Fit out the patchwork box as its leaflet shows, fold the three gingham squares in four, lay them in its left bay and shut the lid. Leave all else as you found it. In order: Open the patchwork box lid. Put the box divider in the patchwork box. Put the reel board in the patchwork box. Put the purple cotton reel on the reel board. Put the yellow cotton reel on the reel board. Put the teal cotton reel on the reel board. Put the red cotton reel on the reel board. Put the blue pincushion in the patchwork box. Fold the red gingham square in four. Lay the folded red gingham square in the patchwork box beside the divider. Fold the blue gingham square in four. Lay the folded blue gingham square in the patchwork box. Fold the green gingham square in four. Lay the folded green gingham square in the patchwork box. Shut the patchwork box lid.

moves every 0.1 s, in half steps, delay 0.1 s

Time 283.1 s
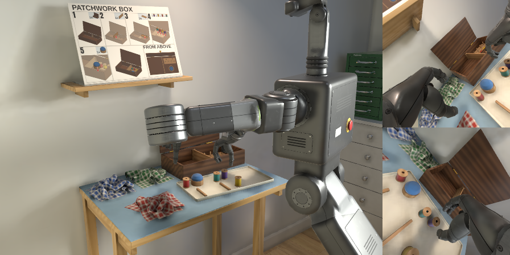C515 R537629593509599510428500569048t515514625i524576626m506576626r490540566l479539560e600577633 L485607559493594534518534408073t515498625i524410626m506409625r490460566l479461560e489549445

R503518500t500505500
R503516500t500502500i500501500m501500500
R503516500t500506499i500498499m500497499r500500499l500500499
R501518501t500503500i500500499m500501500r500499500l499500500
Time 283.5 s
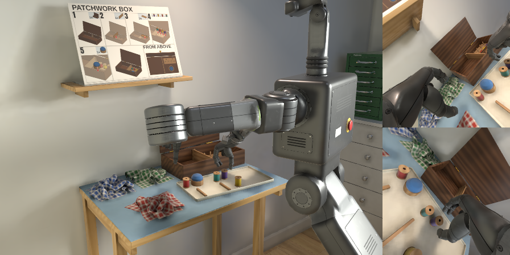C515 R538633593509599510428500569044t515516625i524575626m506575625r490541566l479539560e600579633 L485607559493594533518534408073t515498625i524410626m506409625r490460566l479461560e489549445

R501518501i500501500m500501500l499500500
R503516500r500500501l500500501
R503516500l501500500
R503514500
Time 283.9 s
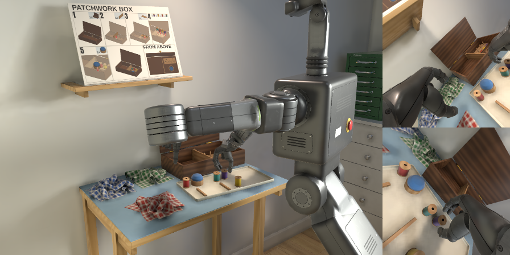C515 R538637593509599510428500569042t515518625i524575625m506575625r490540566l478539560e601581632 L485607559493594534518534408073t515498625i524410626m506409625r490460566l479461560e489549445

R501510501
R501506501
R503504500
hold
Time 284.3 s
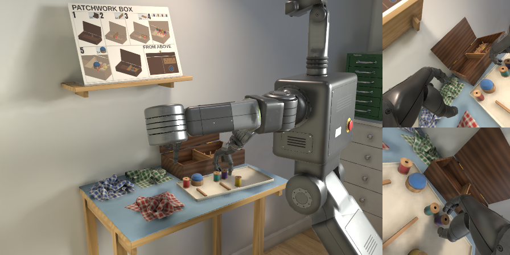C515 R538640593509599510428500569042t515518625i524575625m507575625r490540566l479539560e601583632 L485607559493594534518534408073t515498625i524410626m506409625r490460566l479461560e489549445

hold
Rt500503500i500497500m500498500
Rt500506500i500495500m500495500
Ri500495500
Rt500505500i500495500m500495500
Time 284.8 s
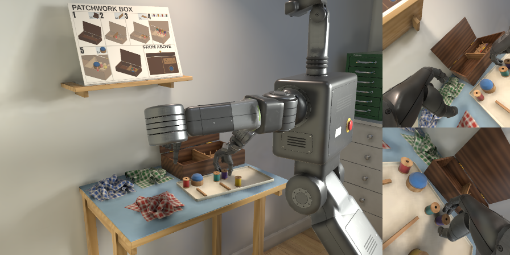C515 R538640593509599510428500569037t515521625i524573625m507573625r490540566l479539560e601583632 L485607559493594534518534408073t515498625i524410626m506409625r490460566l479461560e489549445

Rt500505500i500495500m500495500
Rt500505500i500495500m500495500
Rt500505500i500495500m500495500
Rt500505500i500495500m500495500
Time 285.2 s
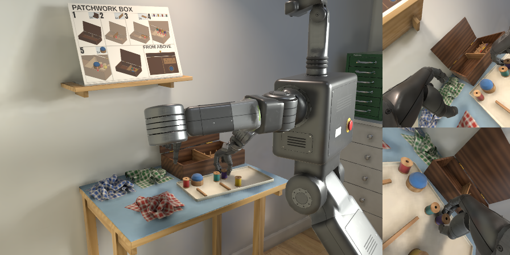C515 R538640593509599510428500569025t515527625i524567625m507567625r490540566l479539560e601583632 L485607559493594534518534408073t515498625i524410626m506409625r490460566l479461560e489549445

Rt500501500i500499500m499500500
Rt500506498i499498499m500499499r500500499l500500499
Rt501511497i499496499m500497499r500500497l500500497
Ri499495498m500496498l501500497
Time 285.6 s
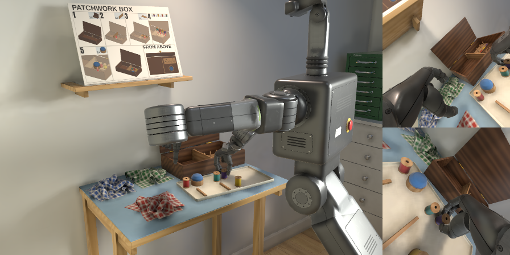C515 R538640593509599510428500569022t515529625i524565626m506565625r490540566l479539559e601583632 L485607559493594534518534408073t515498625i524410626m506409625r490460566l479461560e489549445

Rt501510497i499493498m500495498r500500497
Rr500500497l501501497
hold
Rt501507498i499495499m500497499r500500497l500500498
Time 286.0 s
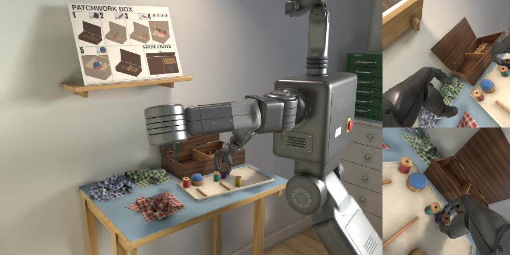C515 R538640593509599510428500569021t515529624i524565625m507564625r490540562l479539556e601583632 L485607559493594534518534408073t515498625i524410626m506409625r490460566l479461560e489549445

Rr500500497l500500498
hold
R501492501r500501498l500501498
R501484501
R501470501e492480506
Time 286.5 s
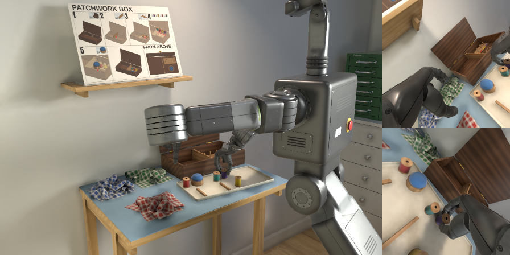C515 R538640593509599510428500569021t515529624i524565626m507564625r490540559l479540553e601583632 L485607559493594534518534408073t515498625i524410626m506409625r490460566l479461560e489549445

R501456501r500502499l500501500
R500444503
R497438506
R496446510500502500500
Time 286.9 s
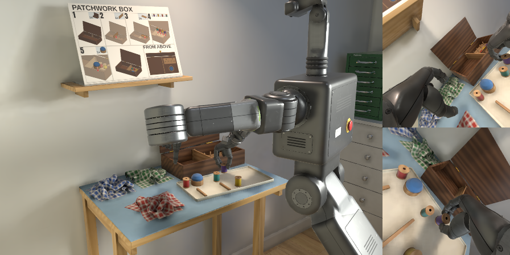C515 R537633593509599510428500569021t515529624i524565626m507564625r490542557l478541552e600578633 L485607559493594533518534408073t515498625i524410626m506409625r490460566l479461560e489549445

R498460514
R501472528500504500500
R503478544500506500500
R508482562500506500500
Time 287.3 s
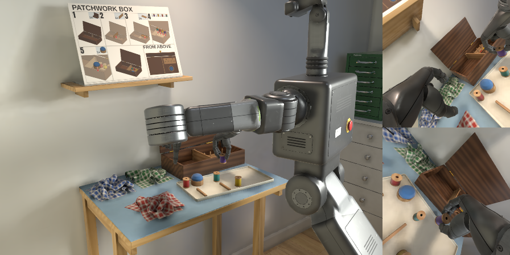C515 R536623596509599510429500570021t515529624i524565626m507564625r490542557l478541552e601574635 L485607559493594534518534408073t515498625i524410626m506409625r490460566l479461560e489549445

R510484575500506500500e548474525
R513488586500506500500e555472527
R513490589500506500500e557478524
R511494587501508501500e552484518
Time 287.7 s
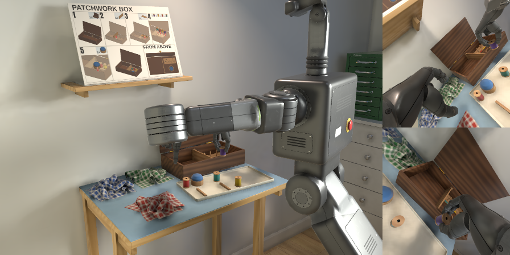C515 R538620611510599509432500574021t515529624i524565626m507564625r490542557l478541552e610569640 L485607559493594534518534408073t515498625i524410626m506409625r490460566l479461560e489549445

R511494585501508501500
R511496582
R511498582500504500500
R511500585500504500500
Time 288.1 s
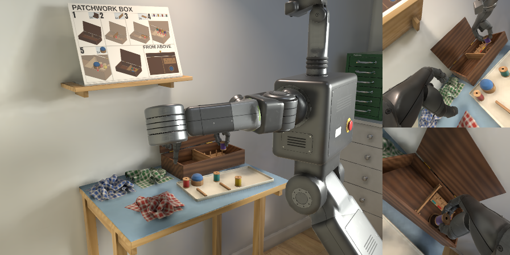C515 R539619627511599509436500577021t515529624i524565626m507564625r490542557l478541552e621566644 L485607559493594533518534408073t515498625i524410626m506409625r490460566l479461560e489549445

R513502586500504500500
R513502586500504503500
R511504582500504503500e527490503
R508506570500504500500e514490502
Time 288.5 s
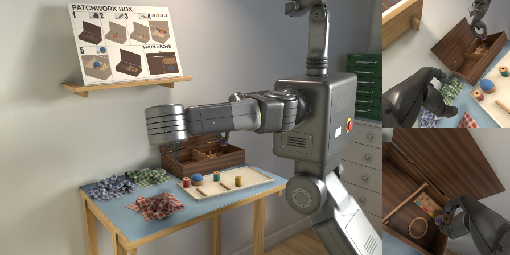C515 R541620646511599509438500578021t515529624i524565626m507564625r490542557l478541552e629565645 L485607559493594533518534408073t515498625i524410626m506409625r490460566l479461560e489549445

R505508559500504500500
R501510542501504501500
R498514526501504501500
R496524513
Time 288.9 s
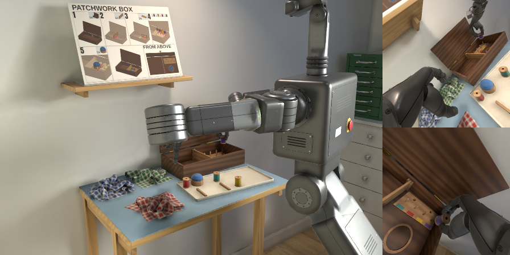C515 R542622661511599508441500580021t515529624i524565626m507564625r490542557l478541552e631564645 L485607559493594533518534408073t515498625i524410626m506409625r490460566l479461560e489549445

R497534506
R499528501
R500516500
R501506499
